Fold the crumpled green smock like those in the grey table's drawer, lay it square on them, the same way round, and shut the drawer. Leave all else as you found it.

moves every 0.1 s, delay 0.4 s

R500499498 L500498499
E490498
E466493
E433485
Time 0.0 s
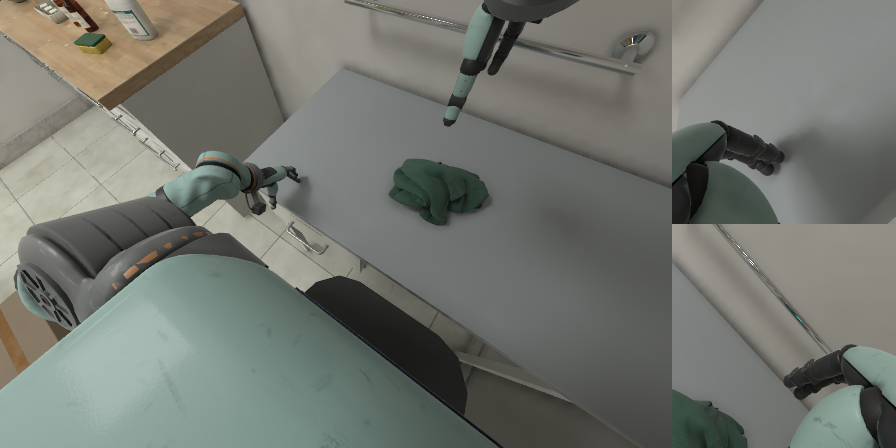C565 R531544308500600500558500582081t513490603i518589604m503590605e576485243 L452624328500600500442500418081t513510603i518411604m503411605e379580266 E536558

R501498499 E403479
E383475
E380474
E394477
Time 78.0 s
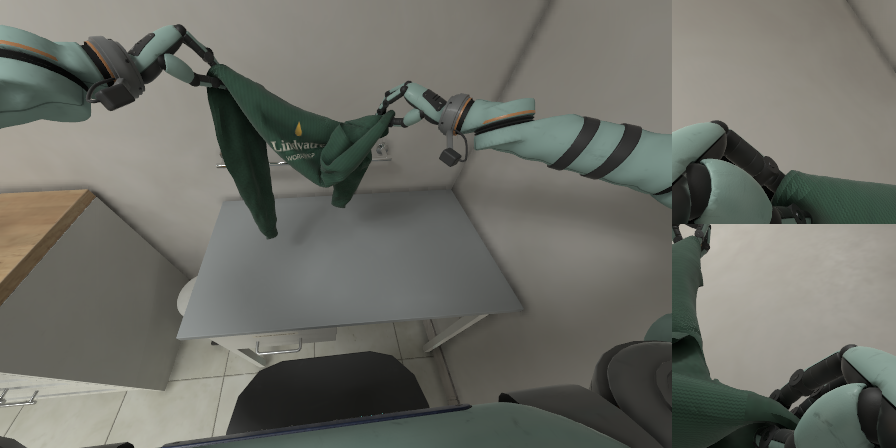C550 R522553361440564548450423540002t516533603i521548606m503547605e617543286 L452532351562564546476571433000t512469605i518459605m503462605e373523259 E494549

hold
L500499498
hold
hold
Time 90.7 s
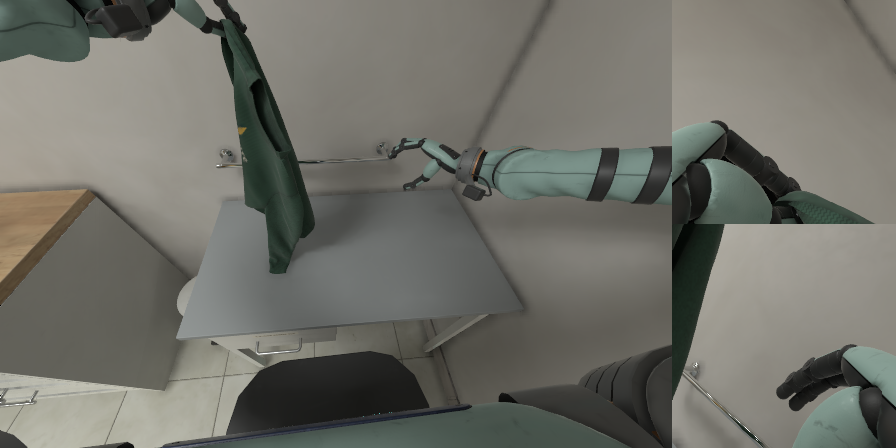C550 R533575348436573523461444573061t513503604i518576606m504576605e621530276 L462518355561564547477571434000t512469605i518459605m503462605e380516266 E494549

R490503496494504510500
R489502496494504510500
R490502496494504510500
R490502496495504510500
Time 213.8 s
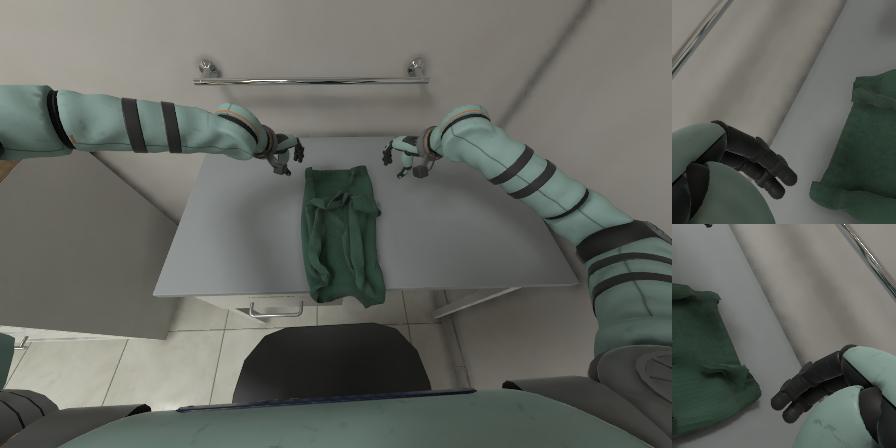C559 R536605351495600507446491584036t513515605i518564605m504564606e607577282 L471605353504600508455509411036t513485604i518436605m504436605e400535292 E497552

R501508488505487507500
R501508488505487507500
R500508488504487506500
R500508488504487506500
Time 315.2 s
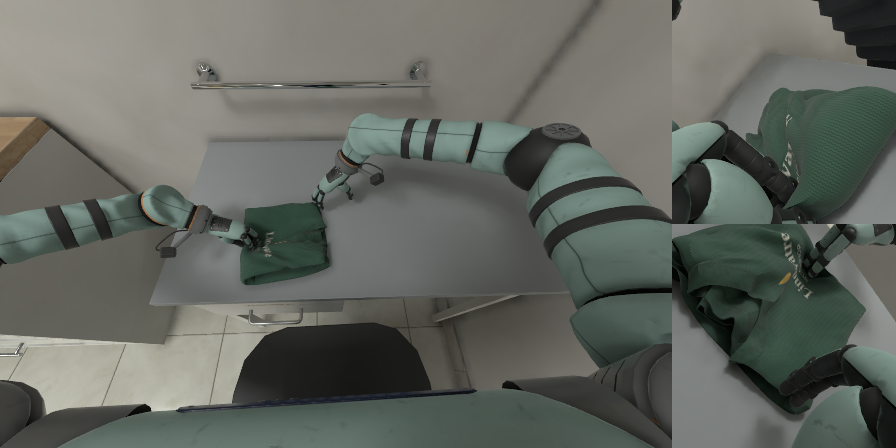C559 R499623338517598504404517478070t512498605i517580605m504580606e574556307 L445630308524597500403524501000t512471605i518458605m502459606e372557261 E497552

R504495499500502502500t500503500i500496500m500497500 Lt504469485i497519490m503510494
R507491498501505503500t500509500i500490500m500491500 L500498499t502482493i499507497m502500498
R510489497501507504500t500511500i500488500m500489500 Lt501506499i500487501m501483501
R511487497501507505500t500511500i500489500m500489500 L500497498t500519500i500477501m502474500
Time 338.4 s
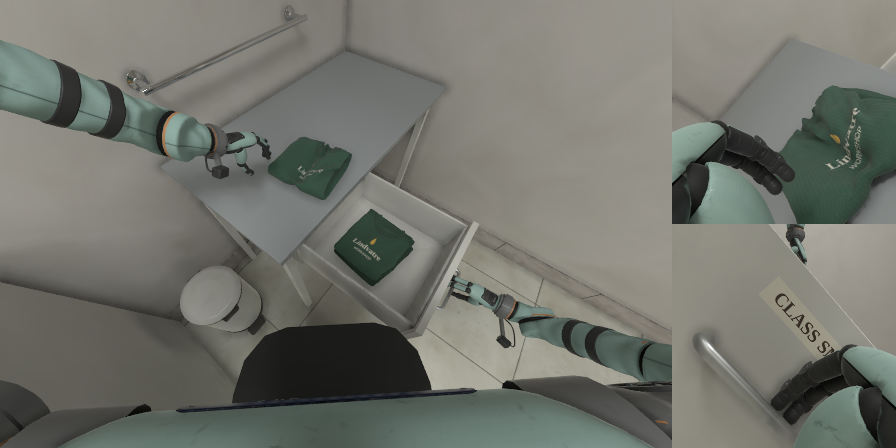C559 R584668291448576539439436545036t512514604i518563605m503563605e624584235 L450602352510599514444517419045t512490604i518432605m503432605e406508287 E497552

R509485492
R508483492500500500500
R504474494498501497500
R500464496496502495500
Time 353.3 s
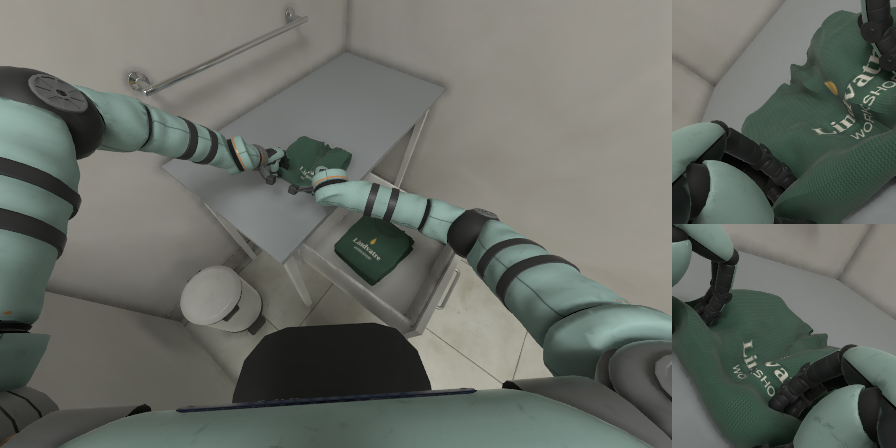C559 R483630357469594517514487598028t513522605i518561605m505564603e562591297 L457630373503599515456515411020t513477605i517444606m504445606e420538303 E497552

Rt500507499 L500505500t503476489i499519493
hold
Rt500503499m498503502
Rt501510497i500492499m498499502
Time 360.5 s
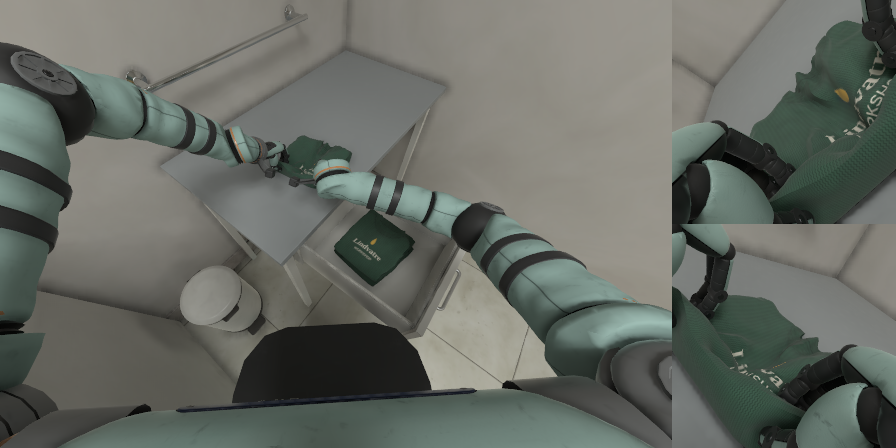C559 R485626357470594515514488598011t513536603i518558605m504561604e564588297 L457625373502599514456513411008t514471604i520451605m504449605e422532301 E497552

R502488502 L502488502
R503487503499500500500 L502487503
R503486503 L503486503499500501500
R503485503 L504485503
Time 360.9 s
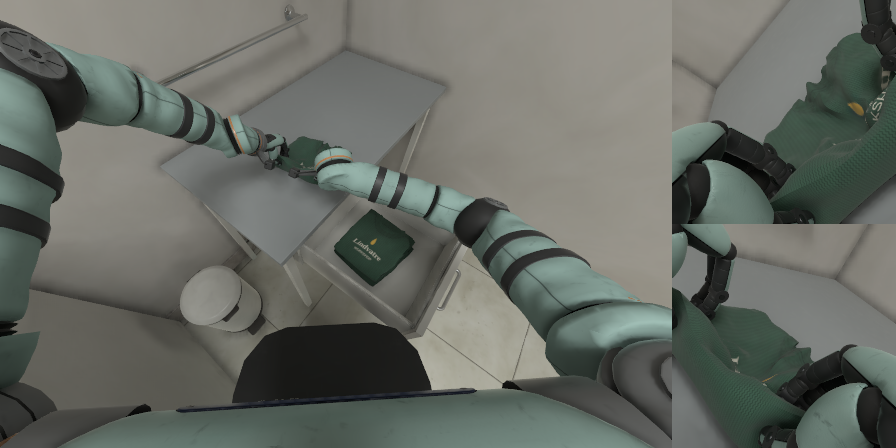C559 R485621358469594514514490598011t513536603i518558605m504561604e564586298 L458620374501599512456512411008t514471604i520451605m504449605e425527301 E497552

R503485504499500501500e502490505 L503485504
R503485504 L503485504499500501500
R503486504 L503486504
R503486504 L504485504
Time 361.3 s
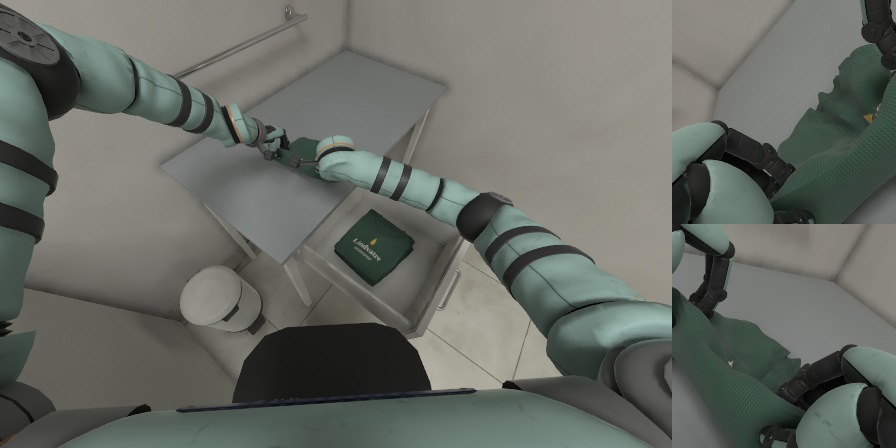C559 R486616360469594513514491599011t513536603i518558605m504561604e565583299 L459615375501599511456510411008t514471604i520451605m504449605e427523300 E497552

R503485504499500501500 L503485503
R503485504 L503485503499500501500
R503485504 L503486504
R504486504499500500500 L504486505
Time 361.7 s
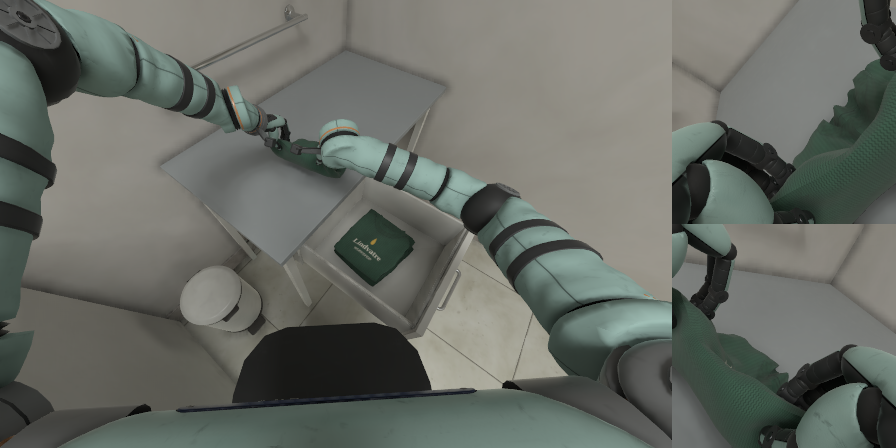C559 R487610362468594512515492599011t513536603i518558605m504561604e565580301 L460609378500600510456509411008t514471604i520451605m504449605e431520300 E497552

R505487505 L504486505499500500500
R505486506499500501500 L504486505499500501500
R504486506 L504487505499500501500
R504486506499499501500 L504486506
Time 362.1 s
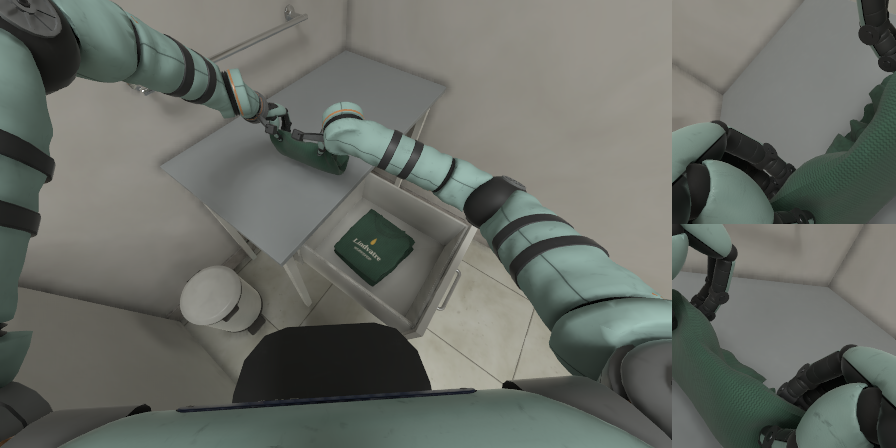C559 R488604365467594511515493599011t513536603i518558605m504561604e566577303 L461603380499600509456507411008t514471604i520451605m504449605e434517299 E497552

R504487506 L504486506499500501500
R504487506499500501500 L504486505
R504486505 L505486505499500500500
R504486505499500500500 L505486505499501501500
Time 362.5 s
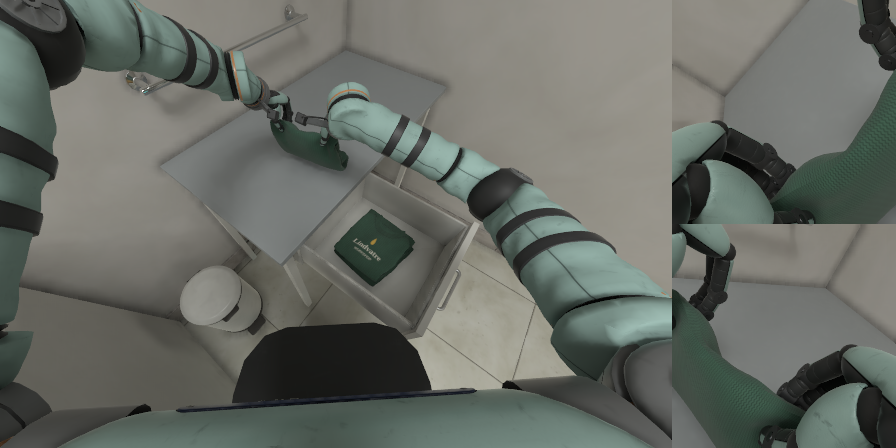C559 R490598368466594510515495599011t513536603i518558605m504561604e566573304 L463598383498600507456506410008t514471604i520451605m504449605e436516299 E497552

R504486506499500500500 L504486505499501501500
R504486504499500501500 L503487504499500500500
R503487503499500501500 L502487503
R502487503 L502487502499500501500
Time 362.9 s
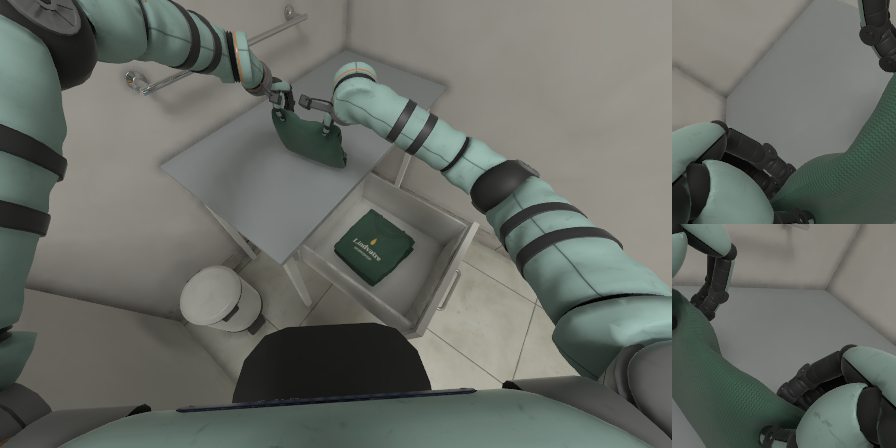C559 R492593371465593508514497599011t513536603i518558605m504561604e566570305 L465592386497600505456504410008t514471604i520451605m504449605e439516299 E497552

R502487502499500500500 L502487501
R503488502e497496501 L502487501i496517493e500508503
R502487503499500501500e499490503 L503488502499500500500e500510503
R502487502 L502488502499500501500e503512505
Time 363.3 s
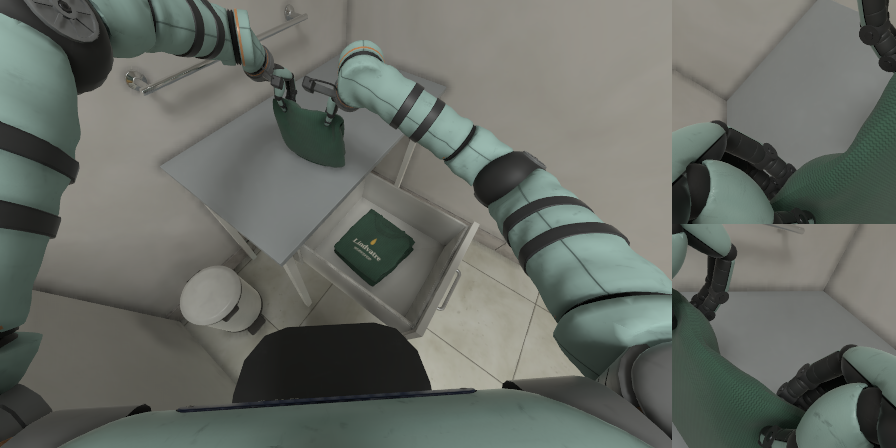C559 R493587373464593506514499599011t513536603i518558605m504561604e566567306 L466587388496600504455502410008t514471604i520451605m504449605e441517299 E497552

R502488502 L502489502t503473487i500518492
R501492501 L501492500
Lm500509497
R500498498
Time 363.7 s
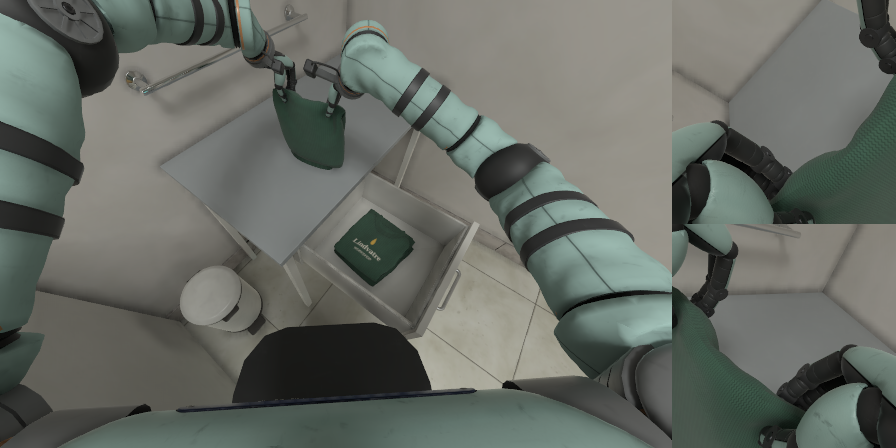C559 R494582375463593504514501599011t513536603i518558605m504561604e566563307 L467582390495600502455500410008t513471604i516451605m504450604e441518300 E497552

Lt502472487i494515493
R500498499499500500500 Lt502471487i494515493
Li495516493
R500498498 L499498496i497517492
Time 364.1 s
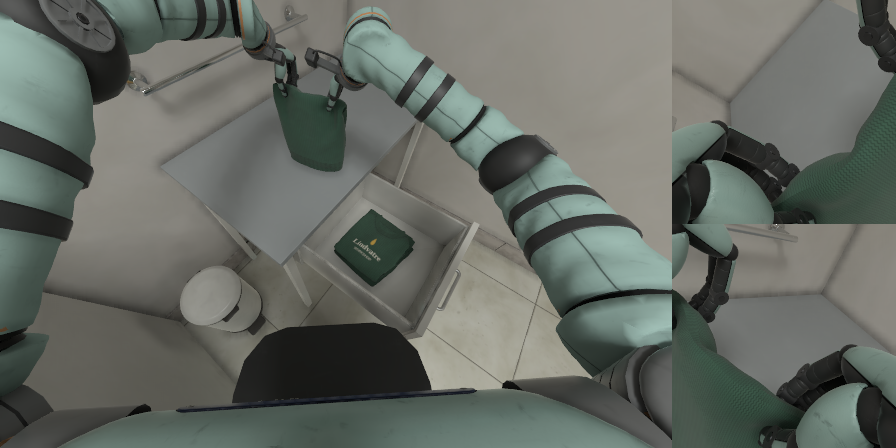C559 R495580376463593504514501599011t513536603i518558605m504561604e565561308 L468579391495600502455499410008t514472604i523453605m504450605e442520300 E497552

Lm501510496
L500497496
hold
L500498498499500500500i496517492
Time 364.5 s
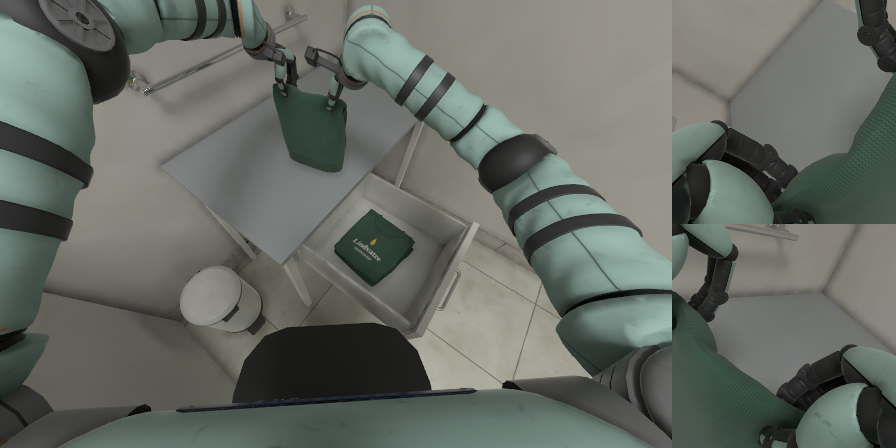C559 R495580376463593503514502599011t513536603i518557605m504561604e565561308 L468579391495600502455499410008t513472605i522453605m503450605e442520300 E497552

hold
hold
hold
Li502518492
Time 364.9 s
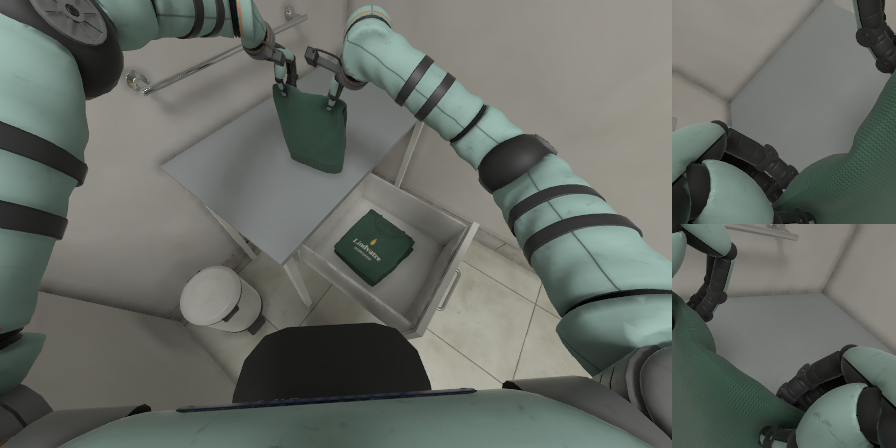C559 R495580376463593503514502599011t513536603i518557605m504561604e565561308 L468579391495600502455499410008t513472605i521453605m504450605e442518300 E497552

Lt505470486
hold
hold
hold
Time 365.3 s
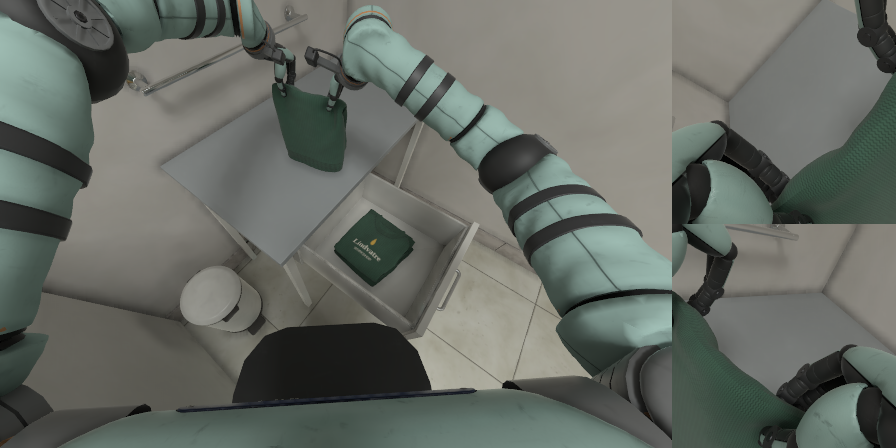C559 R495580376463593503514502599011t513536603i518557605m504561604e565561308 L468579391495600501455498411008t511472605i514452605m504451605e442519300 E497552

hold
hold
hold
hold
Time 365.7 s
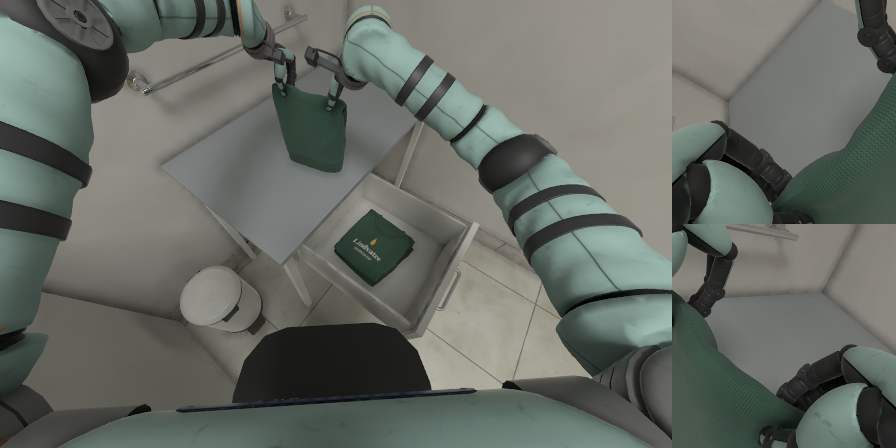C559 R495580376463593503514502599011t513536603i518557605m504561604e565561308 L468579391495600501455499410008t512472605i516452605m504451605e442519300 E497552

hold
hold
hold
hold
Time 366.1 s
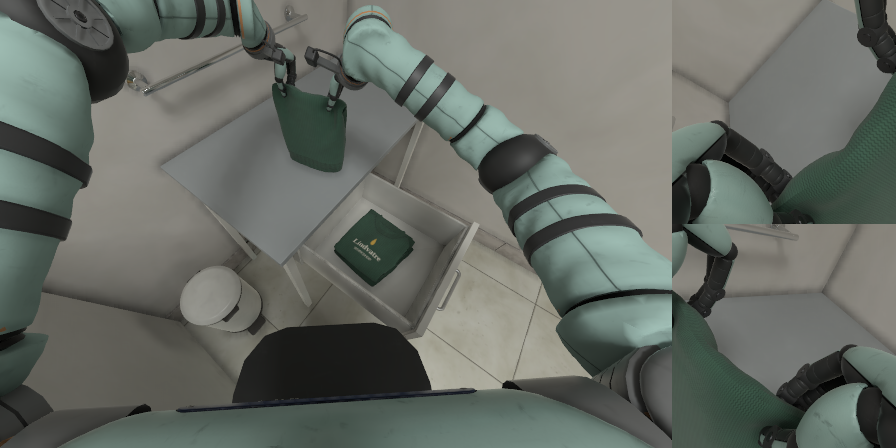C559 R495580376463593503514502599011t513536603i518557605m504561604e565561308 L468579391495600501455499411008t512472605i516452605m504451605e442519300 E497552

hold
hold
hold
hold
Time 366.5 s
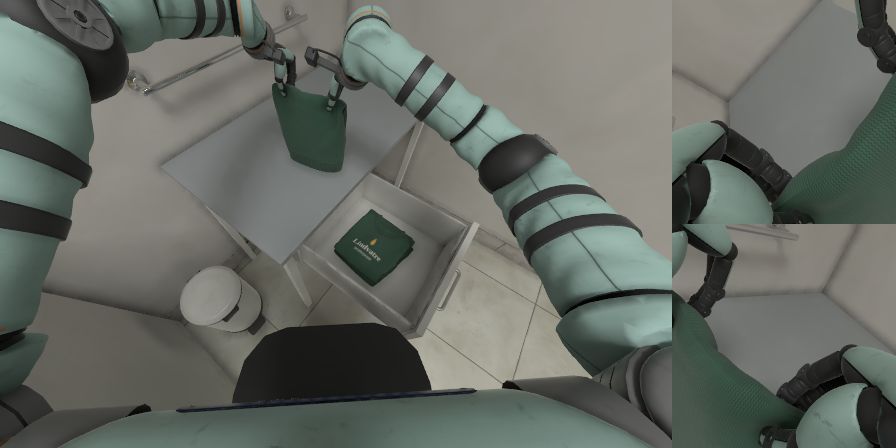C559 R495580376463593503514502599011t513536603i518557605m504561604e565561308 L468579391495600501455499411008t512472605i516452605m504451605e442519300 E497552

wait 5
R505496495502501500500 L504496495502500499500
R509494492504501499500 L509494492503501498500
R511492490504501498500 L511493491503501498500
R511492490503501498500 L511493492503501498500
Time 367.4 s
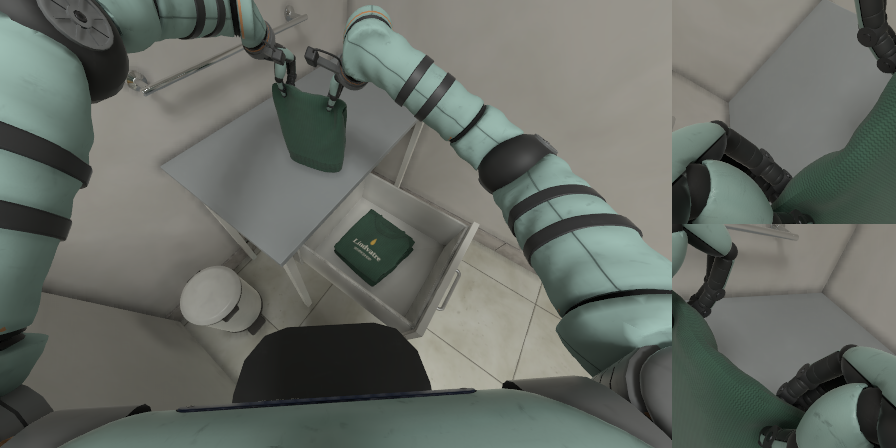C559 R495580376463593503514502599011t513536603i518557605m504561604e565561308 L468579391495600501455499411008t512472605i516452605m504451605e442519300 E497552

R511493491503501498500 L511494492503501498500
R510493491503501498500 L511494492503501498500
R510493491503501498500 L510494492503501498500
R510493491504501499500 L511493492503501498500
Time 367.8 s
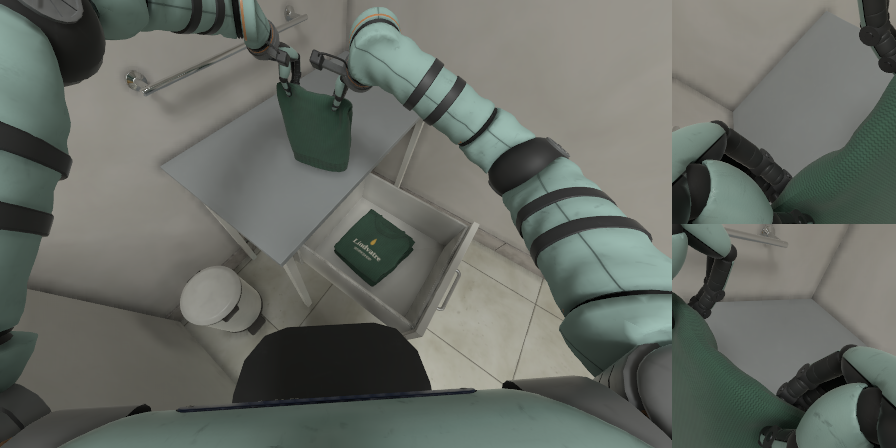C559 R499578373465593509516497599011t513536603i518558605m504561604e569561307 L472577389497600505455503411008t512472605i516452605m504451605e441515298 E497552

R512495489503501499500 L513495491503501498500
R514497488502501498500 L515497490503502498500
R515498488502502498500 L516499489502502498500
R515498488503502498500 L516499489502501498500m500510495
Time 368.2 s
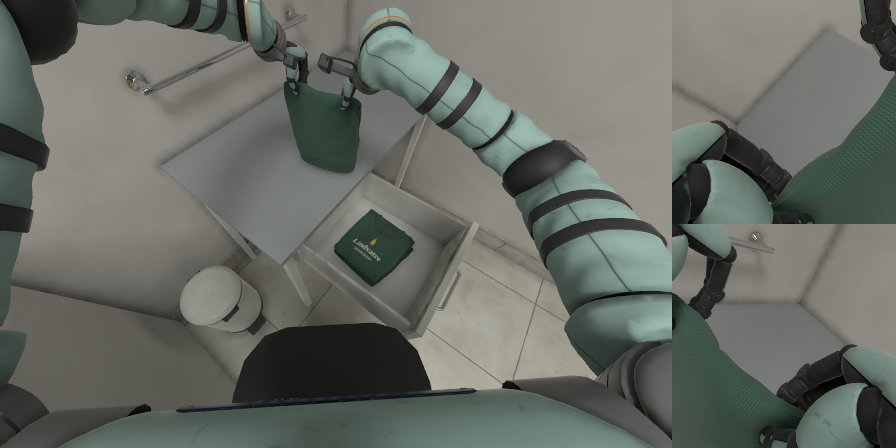C559 R504576370468594514517491598011t513536603i518558605m504561604e575561306 L477575386500600510453509412008t512472605i516452605m504451605e442510296 E497552

R515499488503501498500 L515499489502501498500
R515498488502501498500 L515498489503502498500
R515498488502502498500 L516498489503502498500
R514498488502502498500 L516498488502502498500
